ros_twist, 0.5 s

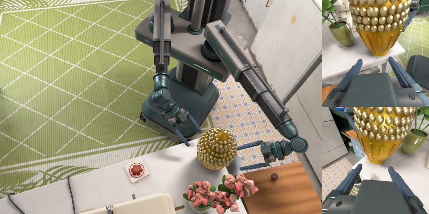R 546 319 79, 13 82 -56, 99 -15 1, 80. L 522 542 79, 48 -68 -56, -81 -58 0, 80. Camera 1041 439 1170, -43 -26 -86, -54 84 2

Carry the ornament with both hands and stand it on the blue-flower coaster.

right_twist: {linear: {x: -0.092, y: -0.051, z: 0.039}, angular: {x: 0.18, y: -0.02, z: 0.00}}
right_gripper: {position: 0.080}
left_twist: {linear: {x: -0.009, y: 0.042, z: 0.039}, angular: {x: -0.16, y: -0.10, z: 0.00}}
left_gripper: {position: 0.080}
